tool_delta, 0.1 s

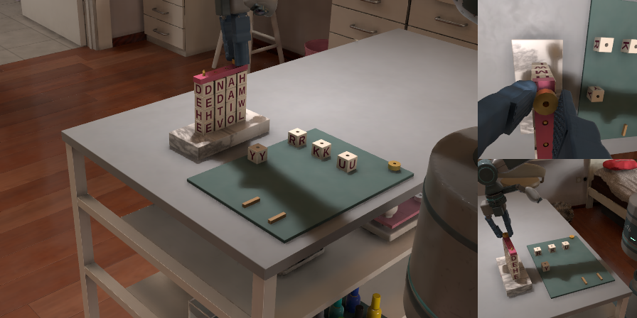R 16 496 1391, 9 98 -16, 45 -18 -87, 24. Base. Camera 679, 1 47 88, 100 -2 0

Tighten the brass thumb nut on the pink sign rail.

R494498500500488558490 B500500500
